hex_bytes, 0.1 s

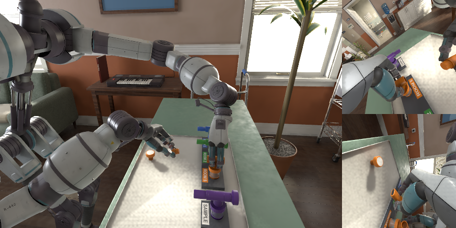R -8 479 669, 69 71 -10, 15 -1 99, 9, tips 22 38 153, 23 78 154, 9 56 78. L 152 486 612, 0 100 -1, 18 1 98, 19, tips 21 -38 152, 30 -77 154, 6 -78 154. Base. Camera 592, -1 43 90, 100 3 0

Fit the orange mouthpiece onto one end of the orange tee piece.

800800800800800800FFF8008008008008008008008008008038047C9800800800F81800800800800800800800800800800800800
